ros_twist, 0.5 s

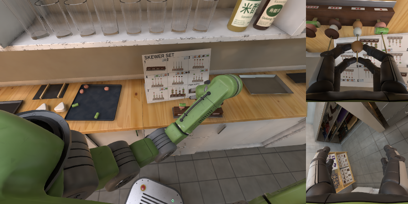R 215 -616 100, -44 -61 -66, -1 74 -67, 126, tips 18 -74 147, 18 74 147, -18 74 147, -18 -74 147. L 596 -54 161, 54 20 -82, -36 93 0, 23, tips 18 19 146, 18 -20 146, -18 -7 142, -18 8 142. Base. Head 19 52. Camera 104 23 666, 58 21 -79, 33 -94 0

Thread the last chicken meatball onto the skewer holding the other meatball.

right_twist: {linear: {x: 0.000, y: 0.000, z: 0.000}, angular: {x: 0.00, y: 0.00, z: 0.00}}
right_gripper: {position: 0.126}
right_thumb: {thumb_x: 0.000, thumb_y: 0.000, thumb_z: 0.000}
right_index: {index_x: 0.000, index_y: 0.000, index_z: 0.000}
right_middle: {middle_x: 0.000, middle_y: 0.000, middle_z: 0.000}
right_ring: {ring_x: 0.000, ring_y: 0.000, ring_z: 0.000}
left_twist: {linear: {x: 0.001, y: -0.001, z: -0.037}, angular: {x: 0.00, y: 0.00, z: 0.00}}
left_gripper: {position: 0.028}
left_thumb: {thumb_x: 0.000, thumb_y: 0.023, thumb_z: 0.006}
left_index: {index_x: -0.005, index_y: -0.029, index_z: 0.008}
left_middle: {middle_x: 0.000, middle_y: -0.007, middle_z: 0.001}
left_ring: {ring_x: 0.000, ring_y: 0.007, ring_z: 0.002}
cmd_vel: {linear: {x: 0.000, y: 0.000}, angular: {z: 0.000}}
head: {pan: 0.00, tilt: 0.00}
